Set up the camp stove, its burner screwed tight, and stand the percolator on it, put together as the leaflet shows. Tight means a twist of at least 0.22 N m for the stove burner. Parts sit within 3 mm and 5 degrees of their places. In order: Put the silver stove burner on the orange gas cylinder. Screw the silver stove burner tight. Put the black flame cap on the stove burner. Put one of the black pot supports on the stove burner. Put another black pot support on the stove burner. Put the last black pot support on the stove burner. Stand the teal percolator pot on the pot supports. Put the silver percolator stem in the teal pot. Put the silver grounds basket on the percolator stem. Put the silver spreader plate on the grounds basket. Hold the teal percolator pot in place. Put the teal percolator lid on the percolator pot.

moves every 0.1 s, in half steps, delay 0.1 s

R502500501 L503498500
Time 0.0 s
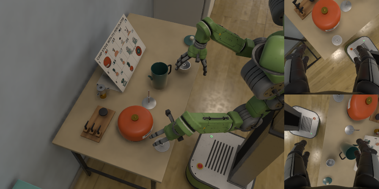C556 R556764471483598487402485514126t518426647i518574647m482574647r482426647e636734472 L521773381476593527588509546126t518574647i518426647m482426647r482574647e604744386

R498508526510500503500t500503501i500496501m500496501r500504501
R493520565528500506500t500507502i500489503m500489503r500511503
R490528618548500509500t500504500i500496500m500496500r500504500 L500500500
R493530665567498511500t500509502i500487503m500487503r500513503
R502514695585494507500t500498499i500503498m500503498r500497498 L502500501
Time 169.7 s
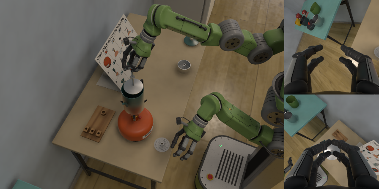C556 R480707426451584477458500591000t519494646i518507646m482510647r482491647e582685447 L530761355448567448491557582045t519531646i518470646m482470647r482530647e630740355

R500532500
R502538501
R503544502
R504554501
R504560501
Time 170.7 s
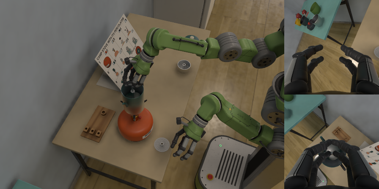C556 R479736425451584477458500591000t519494646i518507646m482510647r482491647e585704447 L530761356448567448491557582045t519531646i518470646m482470647r482530647e630740355

R503542500
R502532501
R504524501
R504516501
R503510502
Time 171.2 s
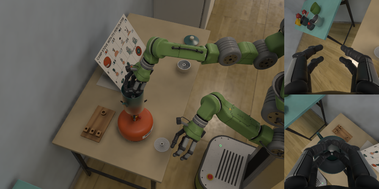C556 R479745425450584477458500591000t519494646i518507646m482510647r482491647e586708447 L530761356448567448491557582045t519531646i518470646m482470647r482530647e630740355

R503508502
R504504501
R503502500
hold
hold
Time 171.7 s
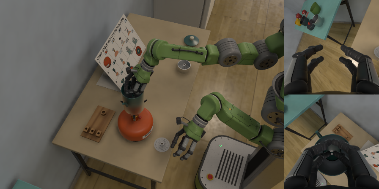C556 R479747424450584477458500591000t519494646i518507646m482510647r482491647e586709447 L531761356448567448491557582045t519531646i518470646m482470647r482530647e630740355

hold
hold
R503500502
R505498504
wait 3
R503500500
R501500498
hold
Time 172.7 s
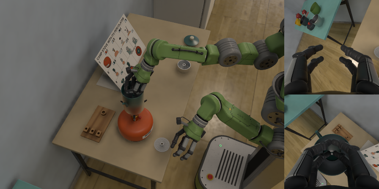C556 R480747425450584477458500591000t519494646i518507646m482510647r482491647e586709447 L531761356448567448491557582045t519531646i518470646m482470647r482530647e630740355

R500500500
Rt500499499i500499499m500496498r500504498
Rt500494500i500505500m500501499r500498499
Rt500491500i500509500m500505499r500494499
Rt500492501m500506500r500494500
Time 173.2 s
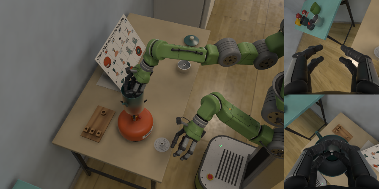C556 R479747424450584477458500591002t519490646i518509646m482511647r482489647e586709447 L531761356448567448491557582045t519531646i518470646m482470647r482530647e630740355

Rm500505500r500495500
Rm500502500
Rr500499500
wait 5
R504500501
hold
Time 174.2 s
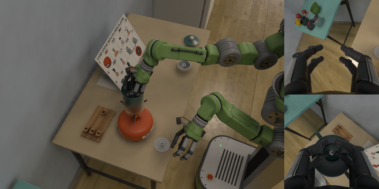C556 R479748424450584477458500591016t519484647i518516646m482516646r482484647e586709447 L530761356448567448491557582045t519531646i518470646m482470647r482530647e630740355

hold
hold
R502470501
R503444502
R510430510500502500500
R522436524502506501500t500499500i500501500
